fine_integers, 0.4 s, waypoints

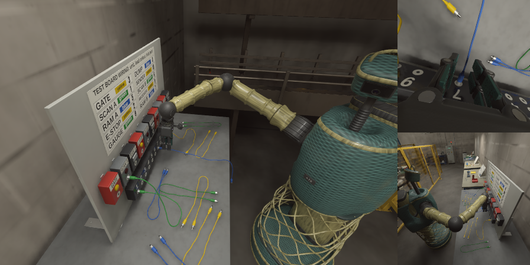R 736 -535 115, 6 -4 -100, 51 86 0, 33. Base. Camera 969 321 831, -37 -72 -58, -90 44 2
73603,-53517,11548,8200,29624,-316,3336,0,0,0

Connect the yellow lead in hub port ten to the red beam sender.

67930,-53758,11268,745,31230,-2,3336,2,1,-1
